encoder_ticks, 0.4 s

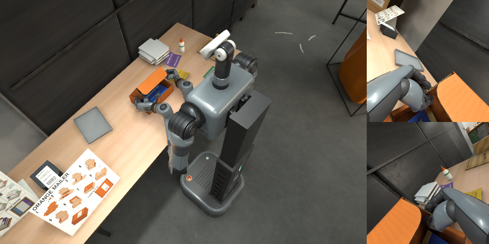R joints -9 15 -37 102 -67 -47 168, 551 -109 1029, 86 44 -25, 43 -90 -9, 0, tips 15 41 123, 24 55 126, 6 57 126, -13 56 121. L joints -9 18 -39 103 -67 -52 170, 539 115 1023, 88 -40 -26, -39 -92 8, 6, tips 16 -36 123, 25 -59 126, 6 -59 127, -13 -56 121. Torso joints 807. Base. Camera -306 580 2237, 37 -36 -86, -74 -67 -4
1947,2222,1632,3205,1285,1512,3955,0,15,41,123,24,55,126,6,57,126,-13,56,121,1948,2254,1601,3216,1291,1452,3978,6,16,-36,123,25,-59,126,6,-59,127,-13,-56,121,807,0,0,2048

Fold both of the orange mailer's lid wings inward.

1950,2222,1628,3208,1315,1521,3927,0,21,68,110,22,35,117,6,46,120,-13,51,119,1949,2257,1602,3216,1306,1462,3969,31,16,-21,123,26,-74,125,6,-70,125,-15,-66,121,807,0,0,2048
